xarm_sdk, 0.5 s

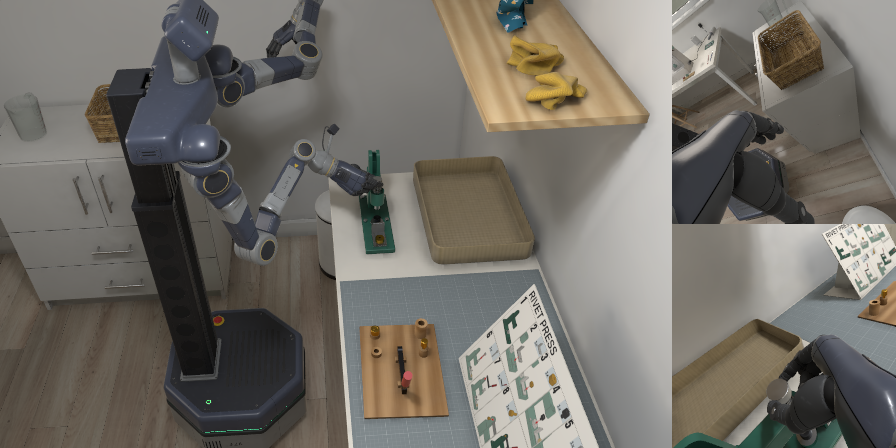R 515 41 192, 70 41 -58, 51 -86 0, 14, tips 15 27 124, 15 65 125, 7 45 63, -10 43 56, -22 41 51. L 254 696 287, 5 13 -99, 98 17 7, 96, tips 15 12 123, 21 -106 124, 4 -106 125, -13 -107 122, -28 -104 102. Base. Camera 360 -1492 1359, 2 76 -65, 100 -5 -3
right.set_servo_cartesian([515.2, 41.3, 192.0, -179.8, -54.7, 30.2])
right.set_gripper_position(120)
right.move_thumb(15.2, 26.6, 124.4)
right.move_index(14.9, 65.4, 125.4)
right.move_middle(6.8, 44.8, 62.7)
right.move_ring(-10.1, 43.4, 55.7)
right.move_little(-21.7, 41.4, 50.9)
left.set_servo_cartesian([254.0, 696.3, 287.0, 175.7, -6.6, 100.2])
left.set_gripper_position(850)
left.move_thumb(15.0, 12.1, 123.0)
left.move_index(21.1, -105.7, 124.2)
left.move_middle(4.0, -106.3, 125.3)
left.move_ring(-12.6, -106.9, 121.6)
left.move_little(-28.2, -104.4, 102.2)
base.move(0.0, 0.0, 0.0)

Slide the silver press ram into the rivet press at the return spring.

right.set_servo_cartesian([515.4, 41.3, 191.3, -179.7, -54.6, 30.2])
right.set_gripper_position(219)
right.move_thumb(15.3, 13.8, 125.9)
right.move_index(17.2, 83.4, 127.6)
right.move_middle(5.3, 54.1, 100.7)
right.move_ring(-10.1, 41.9, 57.7)
right.move_little(-21.0, 40.5, 51.8)
left.set_servo_cartesian([254.1, 696.3, 286.8, 175.8, -6.6, 100.2])
base.move(-0.1, -0.1, 0.0)
